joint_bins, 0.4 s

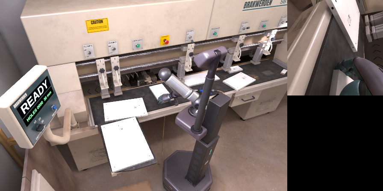R joints -29 57 -45 134 -42 -63 -5, 447 -32 17, 35 -32 -88, 63 78 -3, 96, tips 15 -13 123, 21 106 124, 4 108 125, -13 107 122, -28 104 102. Torso joints 785. Base. Camera -532 1078 1327, 59 -50 -64, -65 -76 0

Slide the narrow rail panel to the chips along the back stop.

175 147 106 111 63 76 93 255 128 128 128 128 128 128 128 127 128 128 128 128 128 128 128 128 128 128 128
